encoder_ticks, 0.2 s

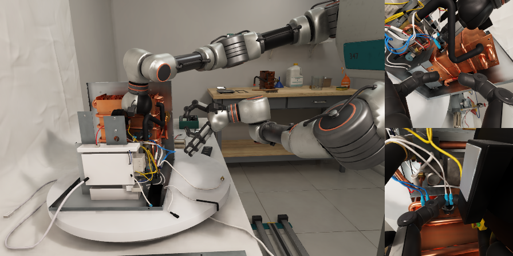R joints 74 11 -83 53 60 -84 45, 773 -196 245, 16 -19 -97, 99 -1 17, 8, tips 0 -14 144, 23 78 145, 0 12 146, -23 78 145. L joints 45 -5 -93 75 -35 -67 -119, 613 -193 279, 94 -28 -20, 0 -59 81, 27, tips 0 23 129, 23 -102 130, 0 -22 131, -23 -102 129. Torso joints 840. Base. Camera 662 614 475, -9 -96 -26, -99 10 -3
2890,2175,1103,2655,2735,1089,2559,8,0,-14,144,23,78,145,0,12,146,-23,78,145,2563,1997,989,2903,1645,1285,695,27,0,23,129,23,-102,130,0,-22,131,-23,-102,129,840,0,0,2048

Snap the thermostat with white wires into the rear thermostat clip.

2893,2171,1106,2645,2746,1081,2543,0,0,13,129,23,78,145,0,-30,116,-23,78,145,2563,1997,989,2904,1645,1285,695,27,0,23,129,23,-101,130,0,-22,130,-23,-102,129,840,0,0,2048
